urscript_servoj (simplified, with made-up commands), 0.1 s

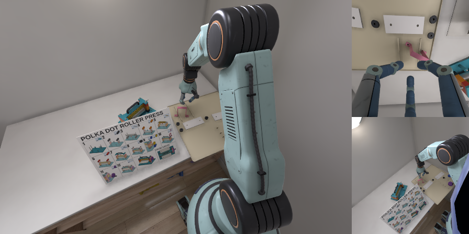R joints 14 32 96 6 44 -77, 508 -116 137, 3 4 -100, 52 85 5, 35, tips 0 -26 146, 22 13 146, -23 13 147. Torso joints 290. Base. Head -26 54. Camera 37 178 732, 52 -25 -81, -44 -90 0
servoj([0.2402, 0.5620, 1.6761, 0.1025, 0.7683, -1.3381])
rq_move(191)
set_thumb([0.000, -0.026, 0.146])
set_index([0.022, 0.013, 0.146])
set_middle([-0.023, 0.013, 0.147])
set_torso([0.290])
set_base([0.000, 0.000, 0.0000])
set_head([-0.4517, 0.9481])

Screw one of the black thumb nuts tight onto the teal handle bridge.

servoj([0.3340, 0.5641, 1.7414, 0.0907, 0.7136, -1.5228])
rq_move(192)
set_index([0.022, 0.013, 0.147])
set_middle([-0.023, 0.014, 0.147])
set_base([0.000, 0.000, 0.0002])
